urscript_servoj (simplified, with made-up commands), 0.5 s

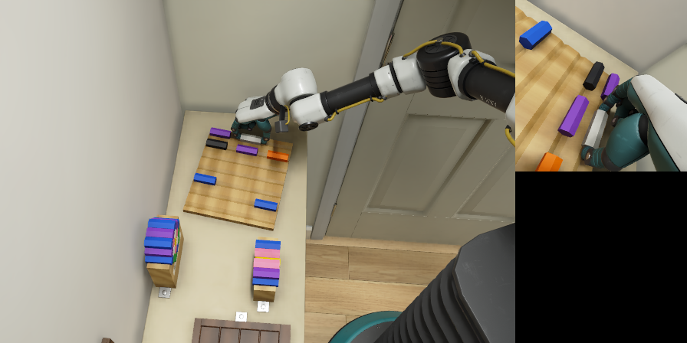R joints -24 60 73 49 -23 30, 294 -666 30, 2 3 -100, 86 -51 0, 33, tips 15 12 125, 15 78 125, 6 43 74, -10 40 66, -22 40 59. Torso joints 452. Camera 533 33 1040, -19 -50 -85, -95 32 2
servoj([-0.4256, 1.0407, 1.2800, 0.8518, -0.3940, 0.5189])
rq_move(166)
set_thumb([0.015, 0.012, 0.125])
set_index([0.015, 0.078, 0.125])
set_middle([0.006, 0.043, 0.074])
set_ring([-0.010, 0.040, 0.066])
set_little([-0.022, 0.040, 0.059])
set_torso([0.452])

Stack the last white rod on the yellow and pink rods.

servoj([-0.5964, 1.1626, 1.4120, 0.6739, -0.3465, 0.8677])
rq_move(210)
set_thumb([0.015, 0.020, 0.124])
set_index([0.016, 0.070, 0.124])
set_middle([0.006, 0.043, 0.071])
set_ring([-0.010, 0.040, 0.063])
set_little([-0.021, 0.040, 0.056])
